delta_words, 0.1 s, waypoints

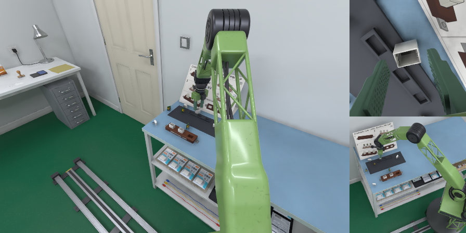R 169 676 933, 0 100 0, 82 0 57, 50. Head -9 39. Camera 1525, 0 63 78, 100 0 0

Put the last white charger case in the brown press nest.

R left 1 down 21 close 1 E499500
